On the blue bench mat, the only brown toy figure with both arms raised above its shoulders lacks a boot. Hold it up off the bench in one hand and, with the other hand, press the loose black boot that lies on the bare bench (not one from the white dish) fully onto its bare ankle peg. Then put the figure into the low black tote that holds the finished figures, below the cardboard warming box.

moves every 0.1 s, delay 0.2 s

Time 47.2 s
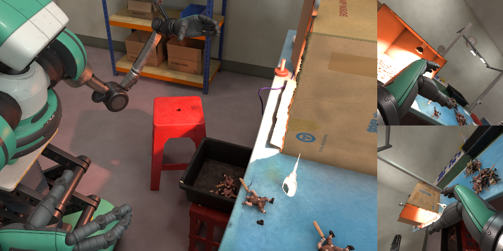C539 R461601332550498586586514451096t515488623i521606624m504606625r487607622l472604602e391674333 L506601495518495402407532482096t515512623i521394624m504394625r487393622l472396602e425676514

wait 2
Li501500500r500511501l500502501
Li502500500m501500500r500542494l502524507
R500500500 Li502500500m502500500r502563467l506554496
Lr503549448l507560468
Lr502521458l504536455
Ll501510466
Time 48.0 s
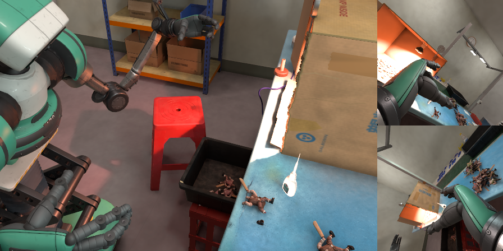C539 R461601331550498586586514451096t515488623i521606624m504606625r487607622l472604602e391674333 L506601495518495402407532482096t515512623i523395624m505394625r488440612l475425609e425676514

Ll500500487
Lr500500498
Rm500498500 Lr500500498l501500498
Ri498500500m500481499r500489501l500498501 Lr500500498
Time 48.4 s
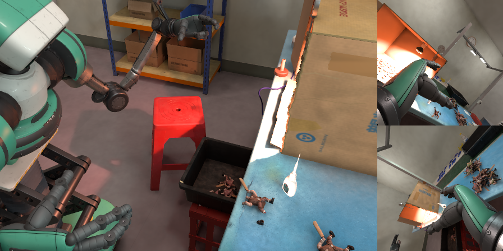C539 R462601331550498587586514451096t515488623i521606624m504606625r487607622l472604602e391674333 L506601495518495402407532482096t515512623i523394624m506394625r490461570l478462563e425676514

Ri496500500m500456485r500458494l502476507 Lr500500498
Ri495500500m502446462r502437467l506446496 Ll500499499
Rm502461457r503451448l507440468
Ri498500500m502484471r502479458l505464455 Lr500499499l500499499
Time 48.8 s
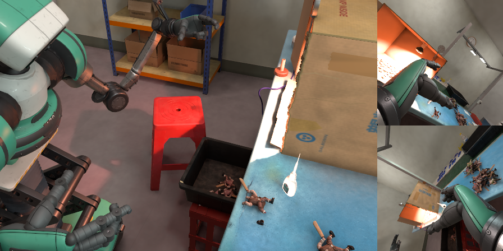C539 R462601331550498587586514451085t515488623i518605624m504570616r487575619l473587608e391674333 L506601495518495402407532482096t515512623i523394624m506394625r490461568l479462561e425676514

Rl501490466
Rm500499494l500501485
Ri500499500m500500495r500501495 Li500502501
R500500500t500506501i500494501l500501497 L500500498t500494501i500509501m500506500
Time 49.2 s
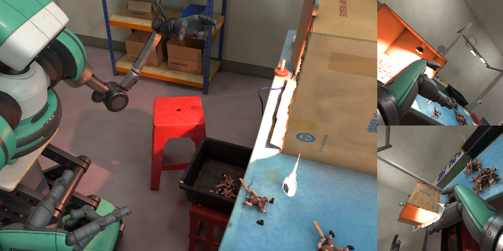C539 R462601331550498587586514451072t515488623i515605624m506544579r490539570l479538564e391674333 L506601495518495402407532482096t515512623i523394624m506394625r490460567l479461560e425676514

R502501501499501501500t500511501i500489501 L501502495501500500500t500489501i500514501m500512500
R505504501498502502500t500512501i500486501 L504505488503500500500t500488501i501512500m500512500
R508506502497504503500t500513500i500486500l501500500 L507508481505501500500t500487500i501510500m500512500
R511509503496505504500t500512500i500487500 L510511472508501501500t500488500i500511500m500512500
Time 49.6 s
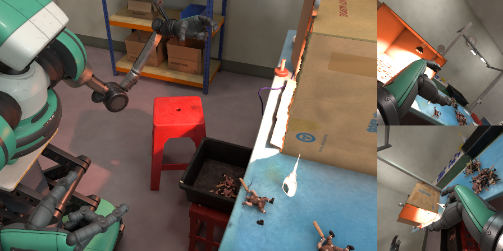C539 R462601332551499586585514450058t515496624i515596625m506544574r490540566l478539560e391674333 L506602494518496402407532482084t515504624i523407626m506403625r490460566l479461560e425677513

R514512504495506505500t500513500i500487500 L513515465512501501500t500487500i500511500m500512500
R518515504494507507500t500513500i500488500 L514517459515502501500t500495500i500501500m500502500r500500499
R520516504494509508500t500511500i500488500 L515518456518503502500t501481498i499507499m500508498r500500497l500500498
R521516505493509508500t500509500i500490500 L516518456519502502500t500497500i500502500m500504500r500500499l501500500
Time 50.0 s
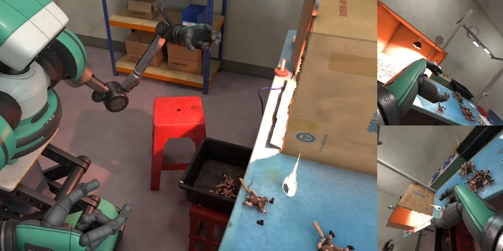C539 R467606333557508582581516443034t515512624i515578625m506544574r490540566l479539560e389674332 L510607481516509402407534488055t515488624i524420626m506418625r490460566l479461560e425676513

R521517505493509508500t500509500i500496500 L516517457520502502500t500491499i500507499m500507499l500500499
R521517505493509508500t500499500i500499500 L515517459520502501500t499506501i500499500m501500501r500500501l500500501e520485503
R521517505493509507500t501510498i501487497m500500498r500500499l500500499 L514516460520502501500r500500501e522483500
R521517505493509507500t500502500i500498500m501500500r500500501l500499500 L513515461520502502500e523482498
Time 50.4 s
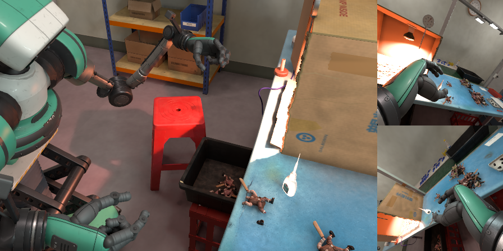C539 R476613334565522573571519432017t515524624i516568625m506544574r490540566l479539560e387673330 L517616463512536407406533501040t515479624i524424625m506423624r490460565l479461559e431672516

R521517505493509508500t500508499i500495499m501500500r500500499l500500499 L513514462520502502500
R521517506493509508500t501518495i502485495m500500498r500500497l500500498 L513515462520502502500
R522517506494509508500t500502500i500499500m499500500r500501500l501500500 L514515461520502501500
R522517505494509508500t499494502i498509502m499500501r500500501l500500501 L514515460520502501500
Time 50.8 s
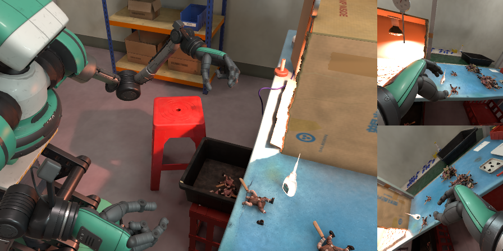C539 R485621336570536562559519422007t515530624i516561624m507544574r490540565l479539559e387670326 L522623448507560421405529513048t514485625i523422625m507422625r490460566l478461560e440664515

R522517505493509508500t499489503i498513503r500500502 L514515459520502502500
R522517506493509508500m500500501 L514516458520502502500
R522517506493509508500t500498500 L514517456519502501500
R522517506493508508500 L515519453519502501500
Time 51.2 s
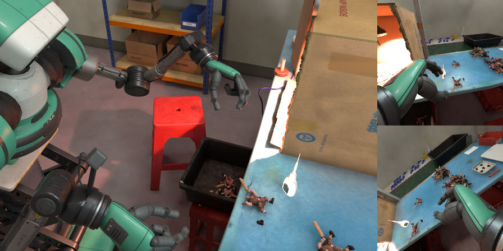C539 R495629337572549549547517413011t515528624i515565625m506544574r490540566l478539559e391665323 L527631432503580441405522524048t514485625i523422625m507422625r490460566l478461560e451655509

R522517505493508508500 L516520451519502502500
R522518505493509507500 L517522449518502502500
R522518506493509507500 L517525448517502501500
R522517506493509508500 L517530452512502500500
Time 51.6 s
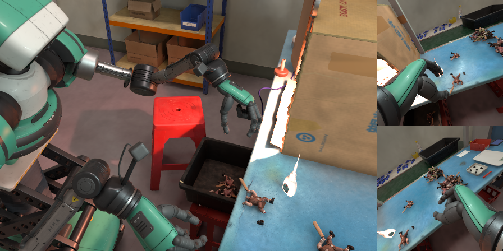C539 R504636339571561535534513407012t515527624i515566625m506544574r490540566l478539559e400661322 L533640414500593465406512532048t514485625i523422625m507422625r490460566l478461560e460645494

R522517506493509508500 L517536458507501500500
R521517506494508507500 L516542469
R520516506494508507500 L514544478
R517513505495507506500 L511541487
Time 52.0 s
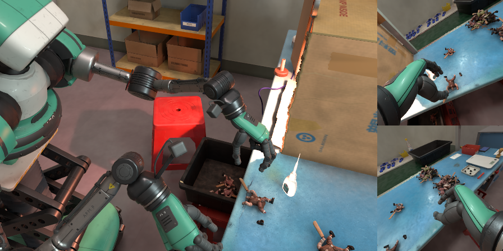C539 R513644341567572519521507402012t515527624i515566625m506544574r490540566l478539559e411658326 L540653397498598480407506535048t514485625i523422625m507422625r490460566l478461560e463637475

R514510505496505505500 L509535493
R509507503497504503500 L506525497
R506504502498502502500 L503517499
R503502501499501501500 L501508499
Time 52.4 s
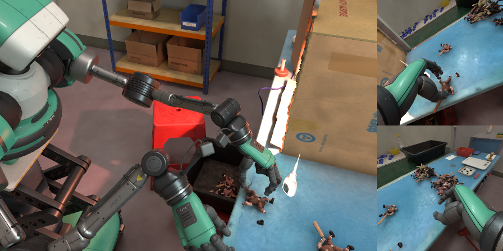C539 R519650342562578509512502401012t515527624i515566625m506544574r490540566l478539559e419657332 L545668392499598480407506535048t514485625i523422625m507422625r490460566l478461560e461639467

L500503500
hold
hold
hold
L500501500
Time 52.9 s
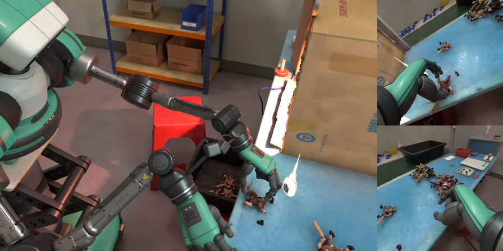C539 R521651342561579507511500401012t515527624i515566625m506544574r490540566l478539559e421656334 L545672392499598479407506535048t514485625i523422625m507422625r490460566l478461560e460640467

L500502500
L500505500
L501508501
L501511501
L501512500500500499500e500502503
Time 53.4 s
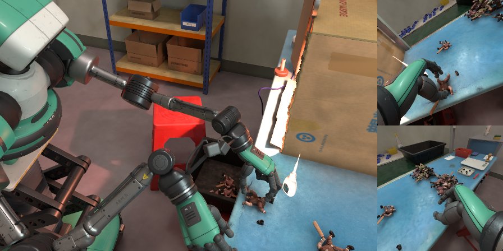C539 R521651342561579507511500401012t515527624i515566625m506544574r490540566l478539559e421656334 L545673392499598479407506535048t514485625i523422625m507422625r490460566l478461560e460640467

L500512500e501500504
L500509501e501500504
L500507500e500501501
L500506500e500502500
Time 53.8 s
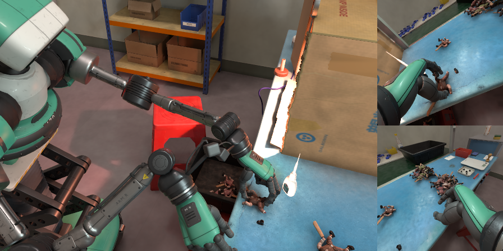C539 R521651342561579507511500401012t515527624i515566625m506544574r490540566l478539559e421656334 L546678392500598480407507535048t514485625i523422625m507422625r490460566l478461560e460641467

L500505500
L500503500
L500503500
hold
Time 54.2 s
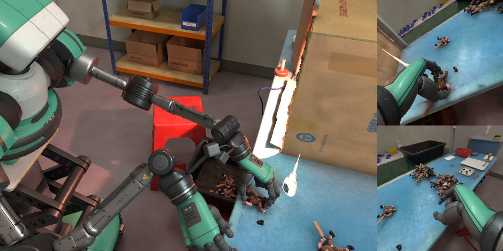C539 R521651342561579507511500401012t515527624i515566625m506544574r490540566l478539559e421656334 L546681392500598479407507535048t514485625i523422625m507422625r490460566l478461560e460642468

hold
hold
Lt501496500i500502500m500503500
Lt501494500i500505500m500505500
Lm500505500
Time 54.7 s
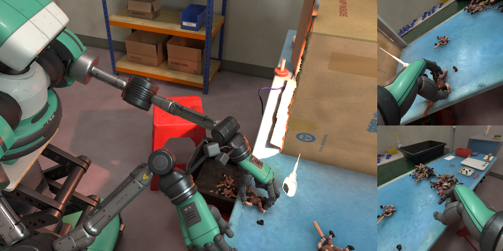C539 R521651342561579507511500401012t515527624i515566625m506544574r490540566l478539559e421656334 L546681392500598479407507535048t514485625i523422625m507422625r490460566l478461560e460642467

Lt500495500i500505500m500505500
Lt500495500i500504500m500505500
Lt500499499i501500500m499501499
L499500501t501488497i500504499m499505498r500500499l500500499
Lt502477494i499509498m499510497r500500497l501500497
